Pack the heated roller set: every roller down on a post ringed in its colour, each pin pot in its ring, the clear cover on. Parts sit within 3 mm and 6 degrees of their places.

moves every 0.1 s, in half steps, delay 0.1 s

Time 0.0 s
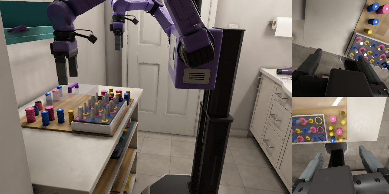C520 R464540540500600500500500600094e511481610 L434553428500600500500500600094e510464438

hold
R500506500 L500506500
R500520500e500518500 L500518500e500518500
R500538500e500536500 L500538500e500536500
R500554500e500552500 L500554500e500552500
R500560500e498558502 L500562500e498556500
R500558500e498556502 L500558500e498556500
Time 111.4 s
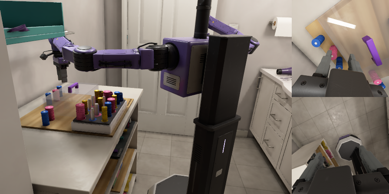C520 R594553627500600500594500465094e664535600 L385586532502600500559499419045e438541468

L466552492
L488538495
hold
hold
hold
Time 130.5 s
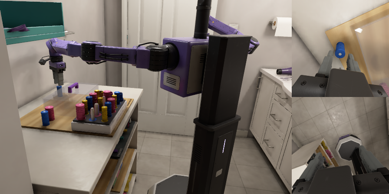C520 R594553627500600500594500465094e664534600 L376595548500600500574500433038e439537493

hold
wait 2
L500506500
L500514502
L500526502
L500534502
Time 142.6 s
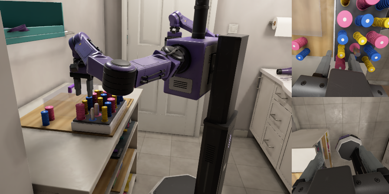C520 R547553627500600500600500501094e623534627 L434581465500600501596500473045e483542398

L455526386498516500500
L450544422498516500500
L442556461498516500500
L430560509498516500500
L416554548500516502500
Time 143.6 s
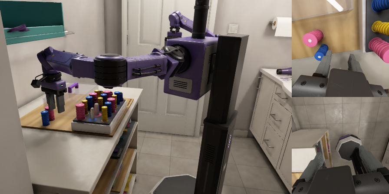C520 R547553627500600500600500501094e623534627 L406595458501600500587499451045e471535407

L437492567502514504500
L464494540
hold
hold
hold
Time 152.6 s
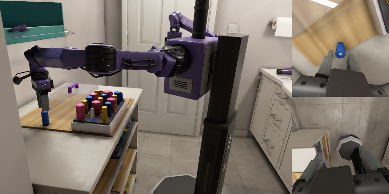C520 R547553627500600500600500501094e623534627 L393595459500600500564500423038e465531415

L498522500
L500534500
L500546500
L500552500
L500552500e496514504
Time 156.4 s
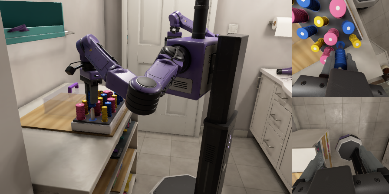C520 R547553627500600500600500501094e623534627 L447582452500600500564500423028e499551391

L498512500
L498524500
L498532498
L500546500
L502554500
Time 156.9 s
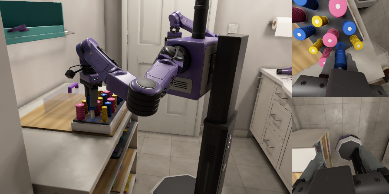C520 R547553627500600500600500501094e623534627 L446586452500600500564500423028e499552391

L502556500
L500550500
L500536500
L500524500
L500512500
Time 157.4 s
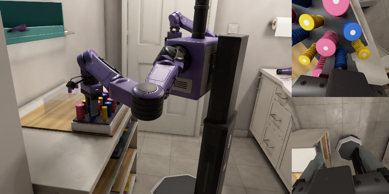C520 R547553627500600500600500501094e623534627 L446596452500600500564500423028e502555391

L500506500500500500510
L500502500500500500506
hold
hold
L500496500
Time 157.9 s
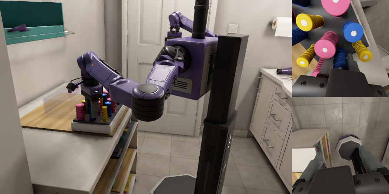C520 R547553627500600500600500501094e623534627 L446597452500600500564500423034e502556391

L500480500500498500500
L500458500500496500500
L502428500500494500500
L500410506500492500500
L489416525500488500500
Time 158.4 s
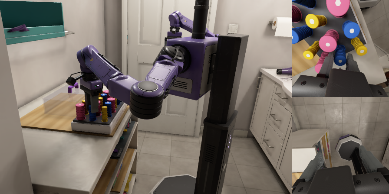C520 R547553627500600500600500501094e623534627 L446589452500600500566500425034e501554391

L476438547500486500500
L460466574500480500500
L450488594500476500497
L443504611500472500500
L440512623500470500500
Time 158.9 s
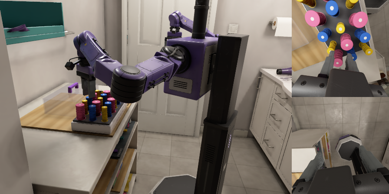C520 R547553627500600500600500501094e623534627 L440579464500600499575500434031e488544395

L438516629500466500500
L438516633502464502500
L438516635502462502500
L436512635502462502500
L434508633502462502500e428466623
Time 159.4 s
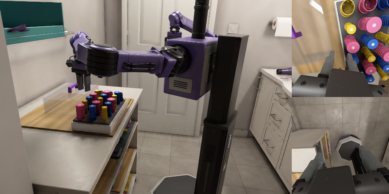C520 R547553627500600500600500501094e623534627 L428582491501600499589499454031e466531414

L428504629502462502500
L422502616502466502500
L419500600502468502500
L425496569502472502500
L436494539502478502500
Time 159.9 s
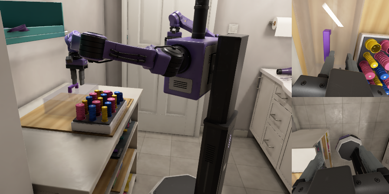C520 R547553627500600500600500501094e623534627 L415583514501600499597499475031e454525440

L457496514502486502500
hold
hold
hold
L498500500
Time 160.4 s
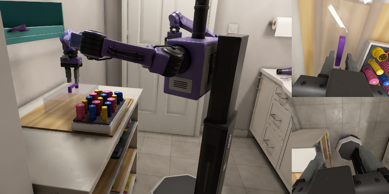C520 R547553627500600500600500501094e623534627 L406582519500600500599500485031e452524449

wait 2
L500506502
L498514504e496512506
L498526506e496516506
L498534504e496518504
L500536502e496516502
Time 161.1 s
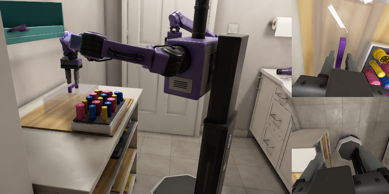C520 R547553627500600500600500501094e623534627 L406585520500600500599500485031e452525449

L500532500
L500522500
L500516498
hold
hold
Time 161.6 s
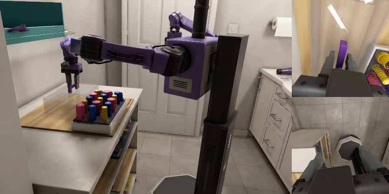C520 R547553627500600500600500501094e623534627 L406590520500600500599500485031e451528449

L500500500
L500500500500500500479
hold
hold
hold
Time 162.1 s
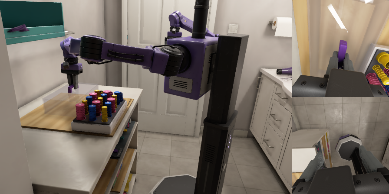C520 R547553627500600500600500501094e623534627 L406591520500600500599500485016e451528449

L500496500
L502480500500506500500
L506456502500514500490
L512426503500518502500
L520404501500520502500
L526388499500516500500e510460492
L532384496e513460489
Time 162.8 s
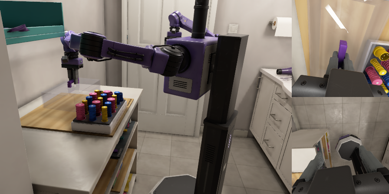C520 R547553627500600500600500501094e623534627 L407584520500600500598500478016e452524448

L542392492500496500500
L553408484500482500500
L565432475500468500500
L574454463500460500500
L581476448500458500500
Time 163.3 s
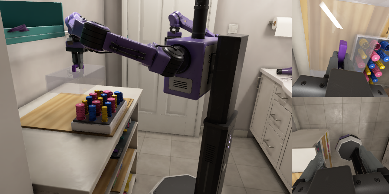C520 R547553627500600500600500501094e623534627 L416561518500600500598500481016e455515444

L583492436500464498500e530502415
L584502422e532520407
L582508414498492498500
L580508410498506498500
L578510408498514500500
